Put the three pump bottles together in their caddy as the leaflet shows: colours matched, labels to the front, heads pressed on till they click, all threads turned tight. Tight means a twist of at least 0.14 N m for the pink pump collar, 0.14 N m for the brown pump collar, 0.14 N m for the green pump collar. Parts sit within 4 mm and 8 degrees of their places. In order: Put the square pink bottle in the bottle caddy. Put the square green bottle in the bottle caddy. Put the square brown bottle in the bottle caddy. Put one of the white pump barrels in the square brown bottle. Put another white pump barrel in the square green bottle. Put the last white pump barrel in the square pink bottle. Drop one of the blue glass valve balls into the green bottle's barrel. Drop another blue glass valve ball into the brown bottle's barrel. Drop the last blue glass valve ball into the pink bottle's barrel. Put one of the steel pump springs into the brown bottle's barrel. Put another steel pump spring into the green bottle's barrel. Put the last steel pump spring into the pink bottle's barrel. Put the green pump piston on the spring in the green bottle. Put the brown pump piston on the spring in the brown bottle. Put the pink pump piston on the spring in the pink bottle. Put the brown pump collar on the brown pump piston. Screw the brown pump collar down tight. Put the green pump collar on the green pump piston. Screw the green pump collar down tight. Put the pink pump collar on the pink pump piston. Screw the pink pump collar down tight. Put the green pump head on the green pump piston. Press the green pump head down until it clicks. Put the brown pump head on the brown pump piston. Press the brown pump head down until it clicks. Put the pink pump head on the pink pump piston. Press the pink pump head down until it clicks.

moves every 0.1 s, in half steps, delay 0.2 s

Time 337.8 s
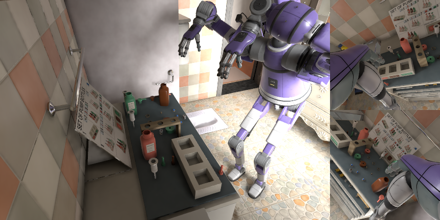C535 R534591517500600500421500439096t515488623i521606624m504606625r487607622e575570599 L561579429500600500579500562096t515512623i521394624m504394625r487393622e635554396

hold
R500494500 L500494500e492508498
R502480501e496490500 L502478501e479514497
R502462501499500502500e491480499 L501460503499500502500e472510500
R500448500e488470497 L502448501e472502505
R500450500e486468496 L500450500e474494508
R500452500e488468497 L500454500e478490510
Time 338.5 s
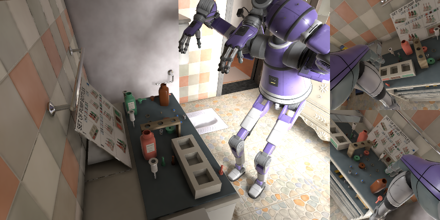C535 R534585517499600499421499439096t515488623i521606624m504606625r487607622e574567599 L562573429499600500579501561096t515512623i521394624m504394625r487393622e631556396

R500458500e491468499 L500460500e482490511
R500468500e493470500 L498470499e486492508
R498480499501500498500e496472502 L497482498501500498500e493492505
R497498498 L497500498
hold
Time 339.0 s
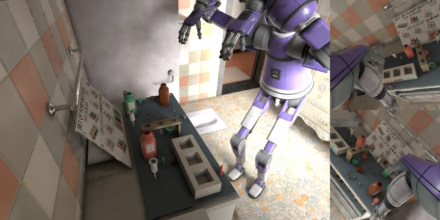C535 R534574517500600500421499439096t515488623i521606624m504606625r487607622e571559599 L561562429499600500579501562096t515512623i521394624m504394625r487393622e626554398

hold
hold
hold
B502501499
B509504494
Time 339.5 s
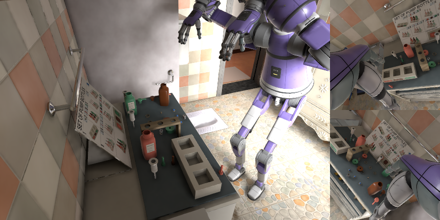C535 R534574517500600500421500439096t515488623i521606624m504606625r487607622e570557599 L561562429500600500579500562096t515512623i521394624m504394625r487393622e626554398

B521510488
B533515481
B542519476
B550523471
B556525468
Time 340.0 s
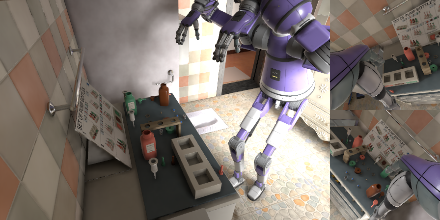C535 R529574513500600500418500442096t515488623i521606624m504606625r487607622e570557594 L553562423500600500581500558096t515512623i521394624m504394625r487393622e618553392

B559526466
B558526467
B557525467
B553523469
B546520473
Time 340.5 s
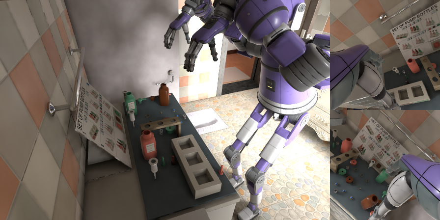C535 R514574499500600500412500452096t515488623i521606624m504606625r487607622e564557575 L527562407500600500588500548096t515512623i521394624m504394625r487393622e589553369

B536516479
B525512485
R506498506 B514507491
hold
hold
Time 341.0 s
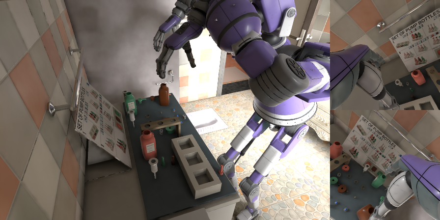C535 R503574491501600500408501460096t515488623i521606624m504606625r487607622e559557562 L508562398500600500591500541096t515512623i521394624m504394625r487393622e565553354

hold
hold
hold
hold
hold
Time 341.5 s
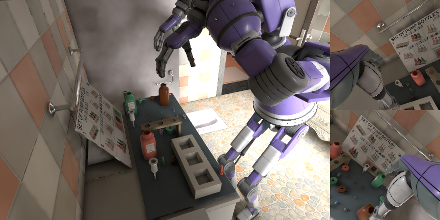C535 R504574491500600500408500460096t515488623i521606624m504606625r487607622e559557561 L509562399500600500591500541096t515512623i521394624m504394625r487393622e564553353

hold
hold
R500504496498500496500
R502510489492500491500
R504518481485502482500
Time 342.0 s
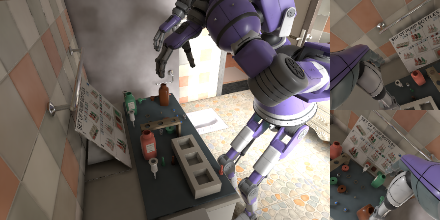C535 R503574491500600500408500460096t515488623i521606624m504606625r487607622e559557561 L509562399500600500591500541096t515512623i521394624m504394625r487393622e564553353

R504524472479502472500
R507530465473502463500
R511534458468504456500
R513534450462508446500
R514530444460510437500
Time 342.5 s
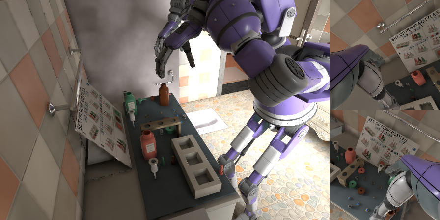C535 R506580483524595482410515460096t515488623i521606624m504606625r487607622e554561560 L508562399500600500591500541096t515512623i521394624m504394625r487393622e564553353

R516522440458512429500
R516508437456518424500
R512488435454528420500
R506462439456538417500
R497438445460546417500
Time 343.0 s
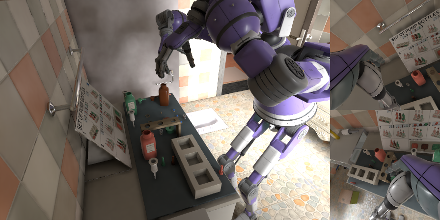C535 R511584468565557450424549458096t515488623i521606624m504606625r487607622e545572556 L508562399500600500591500541096t515512623i521394624m504394625r487393622e564553353

R488422454464552414500
R475414463469556410500
R466416471471556407500
R455422478470558400500
R444440488470558392500e529438505
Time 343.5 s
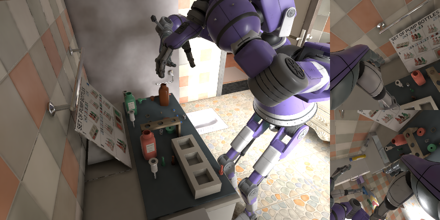C535 R508562452543476413465584459096t515488623i521606624m504606625r487607622e547570557 L508562399500600500591500541096t515512623i521394624m504394625r487393622e564553353

R438460499470558388500
R433482507468560384500
R432504518465564380500
R437532528465566378500
R447554539463570381500
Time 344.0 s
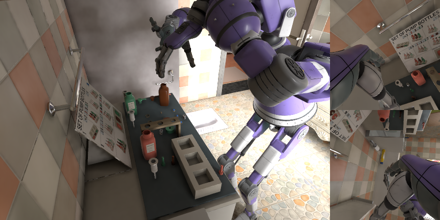C535 R491550450462451422520578441096t515488623i521606624m504606625r487607622e554555559 L509562399500600500591500541096t515512623i521394624m504394625r487393622e564553353

R463574548462574386500
R480588558462580390500e518440478
R500596564461588396500e514444476
R515588562461588408500e502462480
R522564545462580427500e487492490
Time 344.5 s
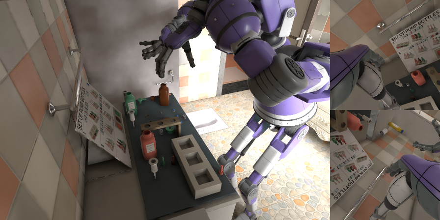C535 R476571466404525489515513402096t515488623i521606624m504606625r487607622e559539555 L508562399500600500591500541096t515512623i521394624m504394625r487393622e564553353

R522536526462568446500e472526505
R517514510464554463500e461560515
R515498506466544471500e459580518
R519496511464540470500e463592516
R522496518469538470500e470588515
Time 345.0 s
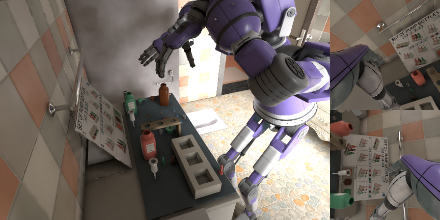C535 R482584475435572522457488410096t515488623i521606624m504606625r487607622e555541554 L508562399500600500591500541096t515512623i521394624m504394625r487393622e564553353

R528500523471536470500e474586508
R531506527474532469500e483582506
R531508530478528471500
R531508530481526473500e493562500
R531510530486522473500
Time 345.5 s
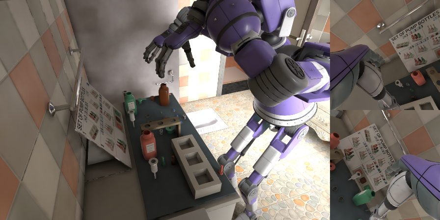C535 R491585481469594513424483438096t515488623i521606624m504606625r487607622e547566557 L508562399500600500591500541096t515512623i521394624m504394625r487393622e564553353

R530510529487520474500
R526508527489516480500
R523510525491514483500
R520508521495510485500
R516506516495508488500
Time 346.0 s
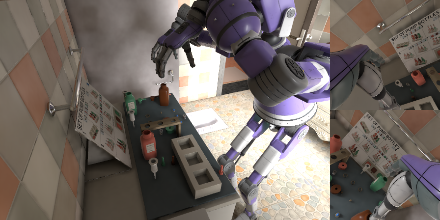C535 R500588488492600503411494455096t515488623i521606624m504606625r487607622e546582556 L508562399500600500591500541096t515512623i521394624m504394625r487393622e564553353

R511504509496506491500
R504504505
R502502501
hold
hold
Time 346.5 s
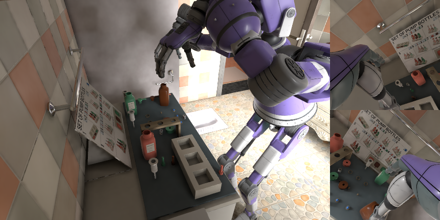C535 R503590491500600500408500460096t515488623i521606624m504606625r487607622e546589555 L508562399500600500591500541096t515512623i521394624m504394625r487393622e564553353

hold
hold
Ri501500500r500489501
Ri502500500m501500500r500458494
Ri502500500m502500500r502437467
Rm502500500r503451448
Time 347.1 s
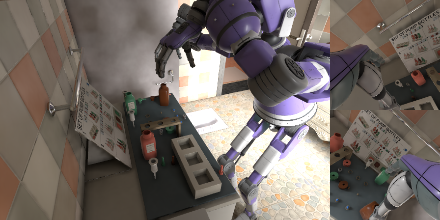C535 R503590491500600500408500460096t515488623i522606624m504606625r487598622e546588555 L508562399500600500591500541096t515512623i521394624m504394625r487393622e564553353

Rr502480459
Rr501497481
Rr500499493
Rr500500495
hold
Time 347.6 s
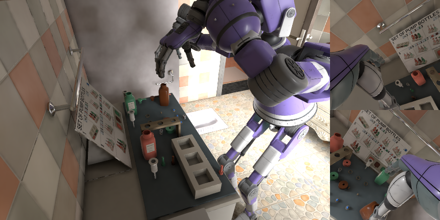C535 R503590491500600500408500460096t515488623i523606624m506606625r490540571e546588555 L508562399500600500591500541096t515512623i521394624m504394625r487393622e564553353

Re492510493
Re486520488
R499500502e482524480
Re477528475
R494504490500502500500t500505501i500491501m500494500 L504504489500502500500e512498486
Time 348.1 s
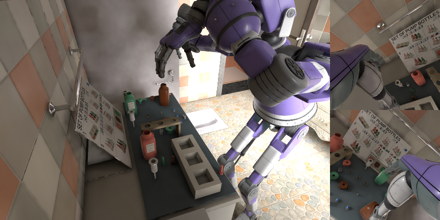C535 R503590491500600500408500460096t515488623i523606624m506606625r490540566e545590554 L509562399500600500591500541096t515512623i521394624m504394625r487393622e564553353

R481510468500506500500t500511501i500486501m500489500 L514510469500506500500
R475512455500508500500t500511501i501487500m500488500 L520514454500506500500
R474516457500510500500t500513500i501489500m500488500e488448505 L520516449500506500500e556484447
R474516462500510500500t500512500i500488500m500488500e454514464 L519512455500508500500e566472450
R474512457497508501500t500512500i500488500m500488500e440540444 L521510456500508500500e557486457
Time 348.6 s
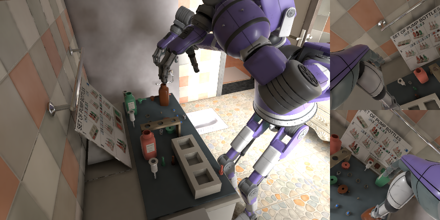C535 R500592484501600500407501464078t515499624i524590625m506594625r490540566e542586553 L511565392500600500593500537096t515512623i521394624m504394625r487393622e568555348

R473514452499508502500t500511500i500495500m500489500e444530445 L517514454501508498500e553498461
R463524432500514500500t500504500i500497500m500495500e438520432 L528522428500510500500e576510449
R452532407500520500500t500503500m500497500e428506417 L541530401500514500500e596534438
R447536388499522502500t500501500i500498500e429490410 L548534385502518501500e607548439
R450540383501522503500t500508499i500495499m500495499r500501498e436478407 L547536384503518499500
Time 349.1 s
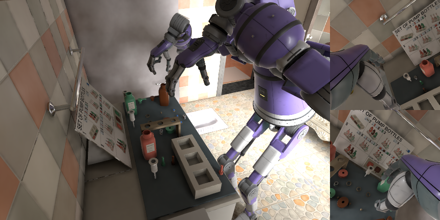C535 R491597470501600500403501474050t515514624i524578625m506579625r490540566e528591540 L518569377500600499596500529096t515512623i521394624m504394625r487393622e585552335

R456540384499524502500t500501500i500499500m500499500r500500499e444470405 L546534388500518500500
R462542383499526502500i500501500e449470396 L548534385498518499500
R471542383499526502500r500500501e459476391 L547534386500518500500
R480544380499526502500t500499500e470490381 L547536386500518500500
R488544377499526502500e480490375 L548534385500518500500
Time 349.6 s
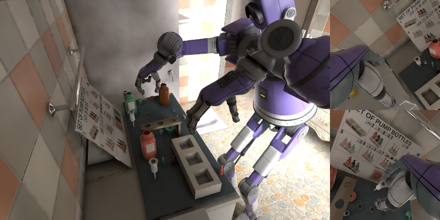C535 R479608439501600501400501496045t515517624i524576625m506577625r490540565e511585514 L531578346500600500599500512096t515512623i521394624m504394625r487393622e613565323

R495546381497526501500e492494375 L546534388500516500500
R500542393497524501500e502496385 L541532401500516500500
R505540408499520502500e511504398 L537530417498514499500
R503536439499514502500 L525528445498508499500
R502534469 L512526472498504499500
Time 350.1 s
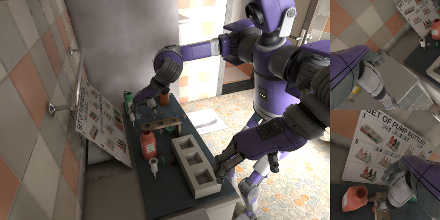C535 R477619409500600501402500519046t515516624i524577625m506577625r490540566e506582481 L543587317500600501600500496096t515512623i521394624m504394625r487393622e632570323

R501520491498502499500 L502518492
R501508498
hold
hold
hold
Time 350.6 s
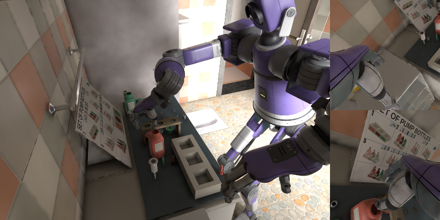C535 R477624403500600500403500524046t515516624i524577625m506577625r490540566e508584471 L545592311500600500600500494096t515512623i521394624m504394625r487393622e636571323

R515490502500494500500
R533480503500488500500
R553484505500480500500e492480525
R563500507500476500500e490470529
R550514506500482500500e494478518
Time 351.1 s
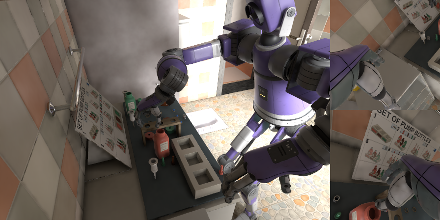C535 R482621403500600500402500518046t515516624i524577625m506577625r490540566e508584473 L545592311500600500600500494096t515512623i521394624m504394625r487393622e636571323

R524520502501492498500e497492512
R509514501499496497500e500498504
hold
hold
hold
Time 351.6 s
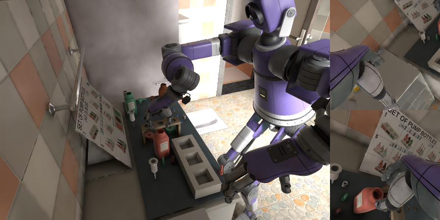C535 R491624404500600500400500506046t515516624i524577625m506577625r490540566e507580477 L545592311500600500600500494096t515512623i521394624m504394625r487393622e635571323

R498516499
R498532499
R500536500
R500530500
R500522500
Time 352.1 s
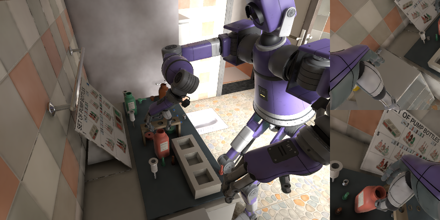C535 R491628404500600500400500506046t515516624i524577625m506577625r490540566e507582478 L545592311500600500600500494096t515512623i521394624m504394625r487393622e635571323

R500514500
R500508500
hold
hold
hold
